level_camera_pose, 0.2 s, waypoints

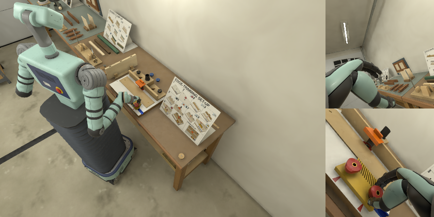R -210 1117 891, 0 100 1, 70 0 71, 27, tips 14 19 104, 20 58 105, 7 60 105. L -985 931 1307, 25 61 75, 26 71 -66, 60, tips 12 -3 104, 18 -76 105, 4 -76 105. Base. Camera 1182, 0 80 61, 100 0 0
R448779473500600501570500571027t500500500i500500500m500500500 L254733577525561575526571434060t500500500i500500500m500500500 B500500500

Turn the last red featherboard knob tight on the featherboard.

R448779472500600500570500572023t500499500i500501500m500501500 L254733576526561575525571434061i500499500m500499500 B500499500
